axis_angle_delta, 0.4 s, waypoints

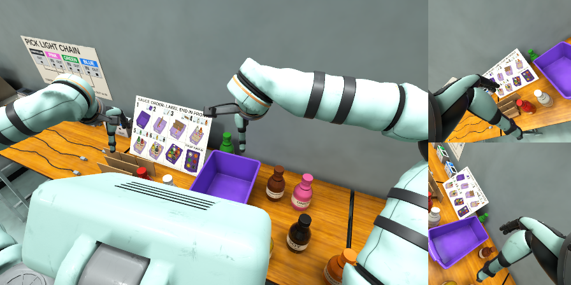R 390 -94 492, 1 1 -100, 100 0 1, 81, tips 13 -10 103, 18 89 104, 3 90 105. L 417 233 448, 1 1 -100, -100 0 -1, 81, tips 13 10 103, 18 -89 104, 3 -90 105. Base. Camera -68 -81 854, 76 9 -65, 9 -100 -3

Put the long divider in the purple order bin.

right position: 0.5 0.9 0.0; rotation: -0.87 0.49 0.05 0.5
left position: 0.5 0.9 -0.3; rotation: -0.86 0.51 0.02 0.5
base: 4.7 7.3 -4.8
